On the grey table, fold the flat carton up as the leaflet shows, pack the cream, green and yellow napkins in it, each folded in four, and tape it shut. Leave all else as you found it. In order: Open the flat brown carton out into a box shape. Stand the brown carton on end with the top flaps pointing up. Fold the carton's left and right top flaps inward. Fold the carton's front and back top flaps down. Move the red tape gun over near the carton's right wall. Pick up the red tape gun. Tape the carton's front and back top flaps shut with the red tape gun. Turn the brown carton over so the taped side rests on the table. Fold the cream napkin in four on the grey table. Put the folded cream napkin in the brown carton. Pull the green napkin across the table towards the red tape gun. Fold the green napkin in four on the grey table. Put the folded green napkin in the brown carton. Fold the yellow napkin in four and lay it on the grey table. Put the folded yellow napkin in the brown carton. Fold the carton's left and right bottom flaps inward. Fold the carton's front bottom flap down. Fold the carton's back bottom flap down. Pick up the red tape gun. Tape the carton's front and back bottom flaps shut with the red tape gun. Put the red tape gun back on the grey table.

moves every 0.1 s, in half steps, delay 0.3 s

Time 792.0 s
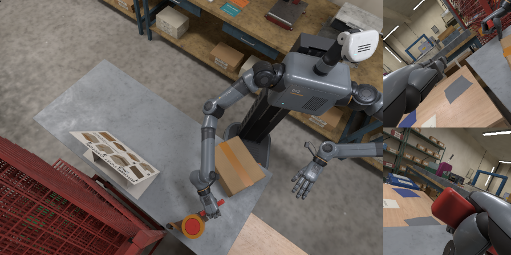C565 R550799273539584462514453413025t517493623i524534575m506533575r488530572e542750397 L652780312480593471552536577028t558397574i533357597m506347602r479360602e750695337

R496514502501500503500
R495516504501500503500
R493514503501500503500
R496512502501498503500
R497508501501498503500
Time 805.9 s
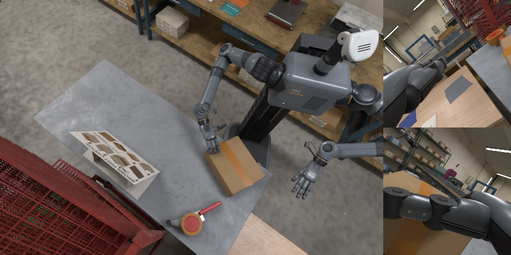C565 R548800366527586456523450416094t618490551i529601625m506601625r483600621e563737478 L652780312480593471552536577028t558397574i533357597m506347602r478359601e750695337

R483508486504496498500m500494499r500502499
R485506487504496501500m500495499r500504498
R484506489504496501500m500496499r500502500
R484506489503496499500m500498500
R485506487503496499500m500499501r500499501
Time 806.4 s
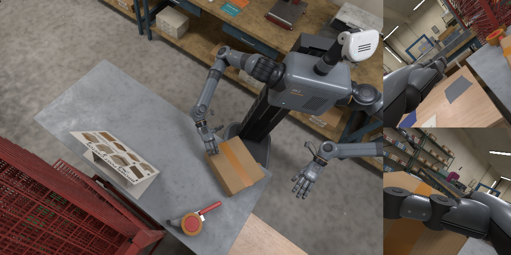C565 R545800363529585457527449418093t618491551i529601625m506599624r483600621e560740474 L652780312480593471552536577028t558397574i533357597m506347602r478359601e750695337

R486506488504496501500m500500502
R486504488504496501500m500498503
R486504488502496501500m500497503
R486504488502496501500m500495502
R490506490m500494501
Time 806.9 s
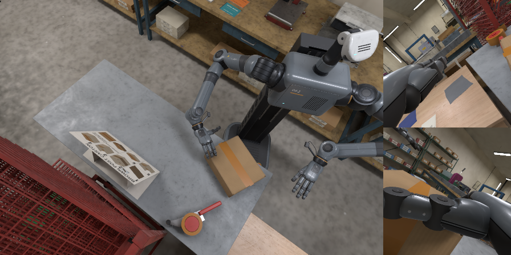C565 R542800360531586458530450419094t618491551i529601625m506601624r483601621e556741471 L652780312480593471552536577028t558397574i533357597m506347602r478359601e750695337

R491506492503498499500m500493499 Lr500501500
R493506495m500495499 Lr500497496
Rm500496498
R498502499
Rm500498499
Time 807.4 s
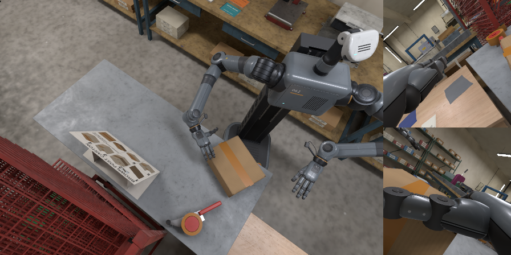C565 R539800357532586460533450420093t618491551i529601625m506600625r483601621e553743467 L652780312480593471552536577028t558397574i533357597m506347602r479360603e750695337

Rm500499500
Rt499500503m500504501r500503500
R499492502t481492533i500504499m500506501r500504500 L497502505500504500500
R496478502t454490555m500506501 L491504513501510498500
R491460506t424496560m500503500r500502500 L484506523501518496500
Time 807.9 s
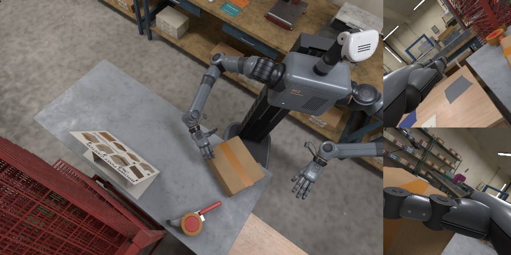C565 R539801357532586460533451420094t618490551i529601624m506600624r483601621e553742467 L652780312480593471552536577028t558397574i533357597m506347602r478359601e750695337

R484448513t418506540i500501500 L477508533501524496500
R478444519m500499500 L475508536501528496500
R472448522e495474514 L476510535501528496500
R467454526t491503500e495476511 L476510535502528494500
R462458530t497501500 L476510535503528495500
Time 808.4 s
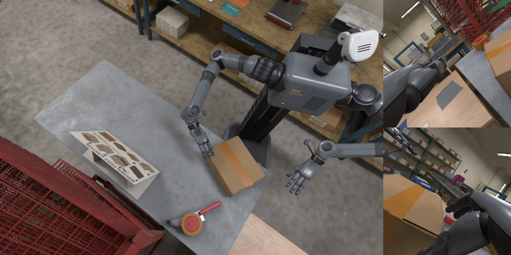C565 R535790360532586460533451419096t526486622i529605624m506606624r482605621e553738470 L647781318478594475566533567028t558397574i533357597m506347602r478359601e749696336

R460462533 L476508532502526497500
R458466537 L477508530501526496500e483494483
R457468538 L478508531501528496500r500501500e480492484
R458470537 L477508533502528494500r500497496
R458472537e493488503 L480510532502528494500
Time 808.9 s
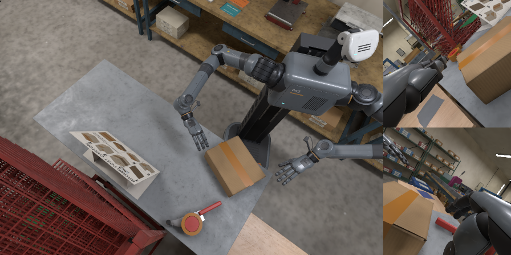C565 R525779368532586460533451419096t517489622i529605624m506605625r482605621e552733473 L641784328477596482583529548028t558397574i533357597m506347602r478359601e744696333

R457474538e493486500 L481508531502528497500
R456476540e491488499 L482508529502528497500
R456476540e491490499 L481508531502528494500
R461480536 L482510529502528494500
R465488529 L482510529501528496500
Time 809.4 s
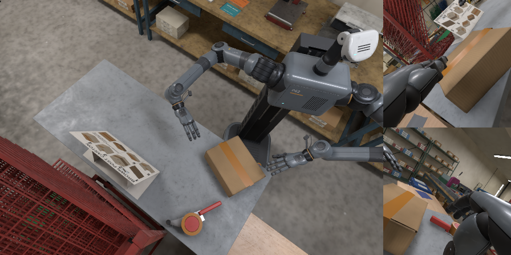C565 R513771379532586460533451420096t517489622i529605624m506605625r482605621e551730474 L635787337478597489594524524028t558397574i533357597m506347602r478359601e739695329

R475494522 L481510535502526497500
R481494516 L478512543503526495500
R490496510 L476512549502528494500
R495500504 L478512550501528496500
L479514548501526496500
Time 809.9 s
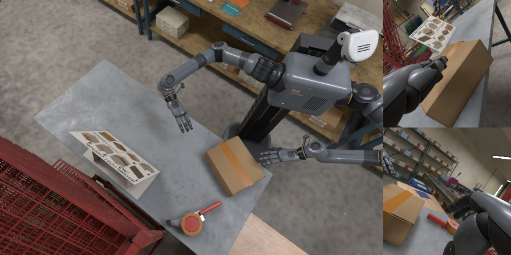C565 R505767386532586460533451420096t517489622i529605624m506605625r482605621e550729473 L630790346481598496598519500028t558397574i533357597m506347602r478359601e730695324

L480514550501526496500
R503500499 L483514546501528496500r500501500
L483514542503528495500r500497496
L483516535503528495500
L484518530501526496500
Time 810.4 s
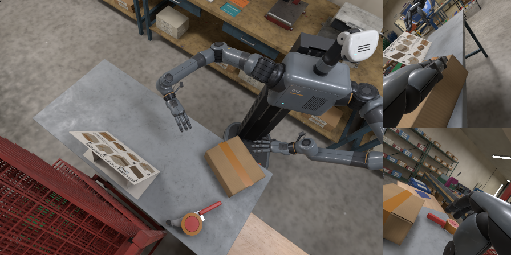C565 R504767386532586460533451419096t517489622i529605624m506605625r482605621e549729473 L624794360485599500596515474028t558397574i533357597m506347602r479359602e716696318

L481532531501522496500
L475552533501516498500
L477560530501510498500
L485554521500506500500
L492542512500504500500
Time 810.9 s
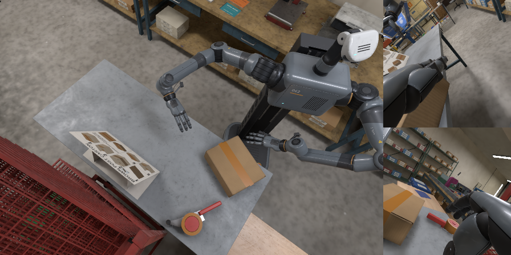C565 R504767386532586460533451419096t517489622i529605624m506605625r482605621e550729473 L619802369490599505588511454028t558397574i533357597m506347602r478359601e702703317

L497532505500504500500
L496520495
L491508492
L486500485
L484498484
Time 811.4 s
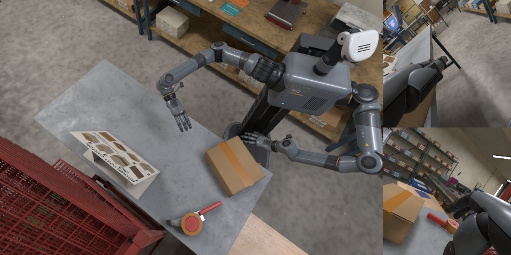C565 R504767386532586460533451419096t517489622i529605624m506605625r482605621e550729473 L616813372491599505586511450028t558397574i533357597m506347602r478359601e698712318

L484500481
L484500481r500496495
L484500481r500496494
L484500481r500496494
L482500480r500497494
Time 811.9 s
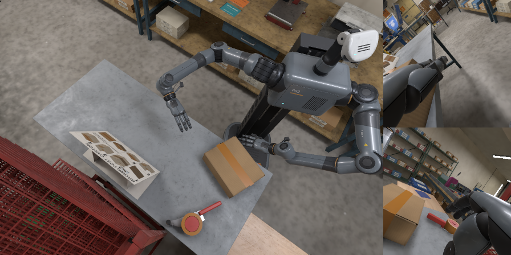C565 R504767386532586460533451419096t517489622i529605624m506605625r482605621e550729473 L613813368491599505586511450028t558397574i533357597m506347602r478359601e697714318

L481500482
L483500483r500501499
L486500485r500498496
L487500486r500496494
L491500489
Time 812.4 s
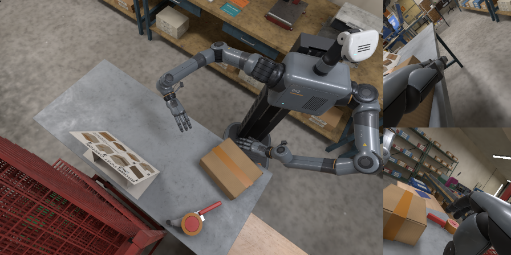C565 R504767386532586460533451419096t517489622i529605624m506605625r482605621e550729473 L607813362491599505586511450028t558397574i533357597m506347602r478356595e695714318

L495500494r500500501
Lr500502504
Lr500503505
Lr500502504
hold
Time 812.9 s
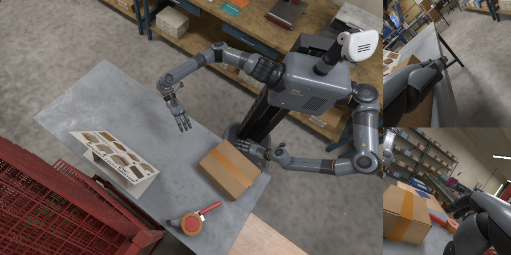C565 R504767386532586460533451419096t517489622i529605624m506605625r482605621e550729473 L605813360491599505586511450028t558397574i533357597m506347602r478353593e694715318

hold
Lr500501501
hold
hold
hold
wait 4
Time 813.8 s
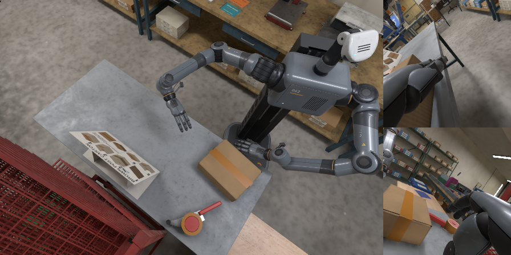C565 R504767386532586460533451419096t517489622i529605624m506605625r482605621e550729473 L605813360491599505586511450028t558397574i533357597m506347602r478356597e694715318

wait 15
L512488504
L525474505
L538458494
L544446482
L542440471
L540442467e559452502
L539444464
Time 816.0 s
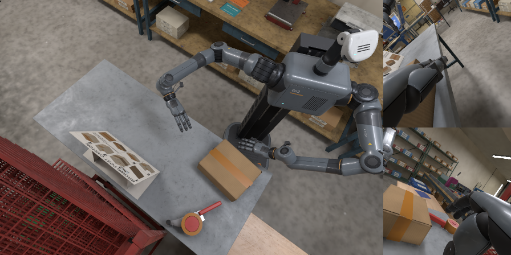C565 R504768386532586460533451419096t517489622i529605624m506605625r482605621e550729473 L612805359490599505586511451028t558397574i533357597m506347602r478356597e702707317

L542446461
L546452459
L547456457
L550460456
L552462456
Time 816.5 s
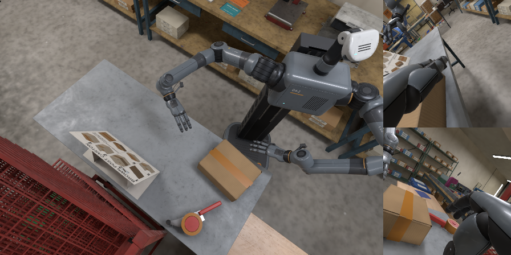C565 R504768386532586460533451419096t517489622i529605624m506605625r482605621e550729473 L624790349490599505586511450028t558397574i533357597m506347602r478356597e719695319

L555466455
L558472455
L558474455
L558476455
L559476453
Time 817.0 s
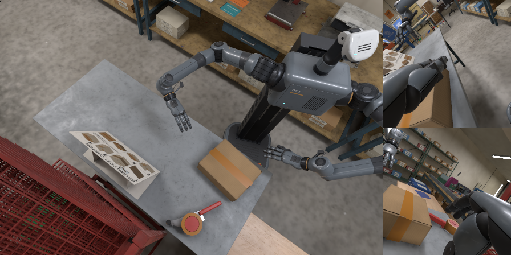C565 R504767386532586460533451419096t517489622i529605624m506605625r482605621e550729473 L639780337490599505586511450028t558397574i533357597m506347602r478356597e736688327

L559478453
L549484461
L538488470
L528492478
L520494485
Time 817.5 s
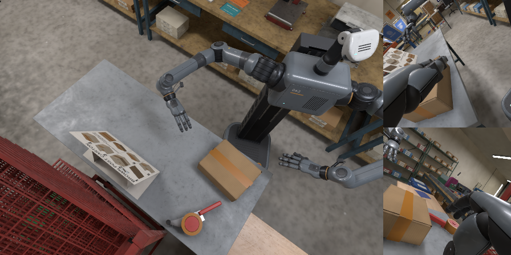C565 R505767386532586460533451419096t517489622i529605624m506605625r482605621e550729473 L654774325490599505586511450028t558397574i533357597m506347602r478356597e747685336

L510496492
hold
hold
hold
Lt502501500i500501501
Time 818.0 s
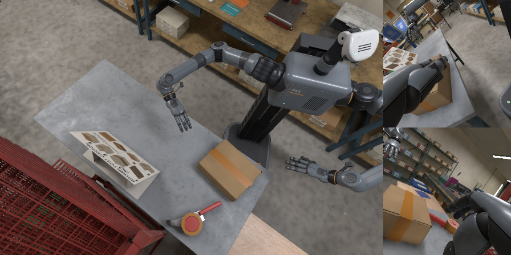C565 R504767386532586460533451419096t517489622i529605624m506605625r482605621e550729473 L659772322491599505586511450028t558397574i533357597m506347602r478356597e749684339

Lt517516510i499508509m500505505r500501502
Lt522544528i498519518m500516514r501509509
Lt503573543i497528522m500531519r502516514
Lt462589541i497527518m500534517r503529519
Lt445574523i498519510m500529509r503526515
L501500498t452545506i499509504r502519509
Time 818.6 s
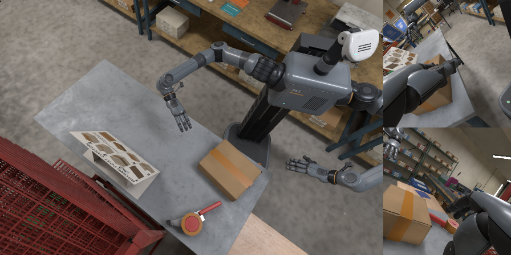C565 R504767386532586460533451419096t517489622i529605624m506605625r482605621e550729473 L659772322491599505586510450050t579436600i531375614m506364616r479364606e749684339

Lt475523497r501510504
Lt488510497
hold
hold
Lt499500500
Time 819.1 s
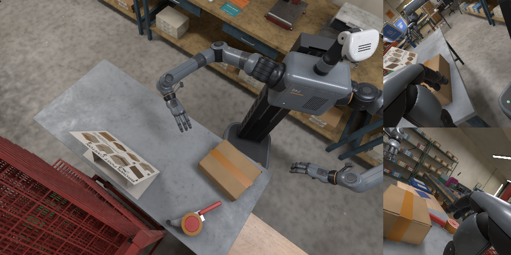C565 R504767386532586460533451419096t517489622i529605624m506605625r482605621e550729473 L659772322491599505586510450096t520512622i529394623m506392625r482393621e749684339

hold
hold
hold
hold
hold
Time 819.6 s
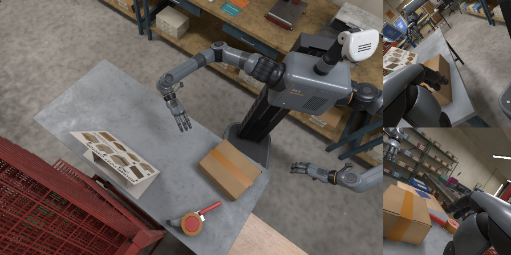C565 R504767386532586460533451419096t517489622i529605624m506605625r482605621e550729473 L659772322491599505586510450096t517513622i529394623m506392625r482393621e749684339

hold
hold
hold
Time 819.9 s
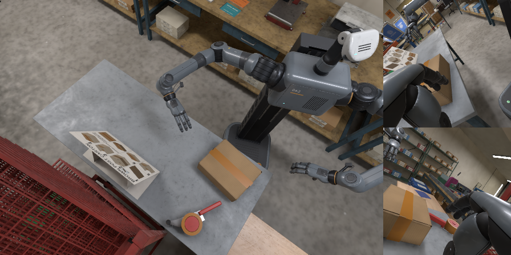C565 R504767386532586460533451419096t517489622i529605624m506605625r482605621e550729473 L659772322491599505586510450096t517513622i529394623m506392625r482393621e749684339

hold
hold
hold
hold
hold
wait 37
done
